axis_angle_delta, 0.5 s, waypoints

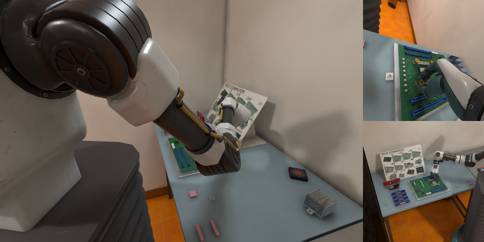R 470 -320 56, 1 4 -100, 20 98 4, 12, tips 15 30 125, 24 57 126, 6 58 126, -10 40 66, -21 39 59. Base. Camera -192 -312 510, 90 16 -41, 15 -99 -6

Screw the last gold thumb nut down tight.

position: -0.2 -0.1 -0.1; rotation: 0.00 0.01 -1.00 58.4; gripper: 0.0; thumb: 0.2 1.9 -0.6; index: -0.2 -0.6 -0.4; middle: -0.1 -0.7 -0.5; ring: 0.0 0.0 -0.5; little: 0.1 0.1 -0.4
base: 0.0 0.0 0.0
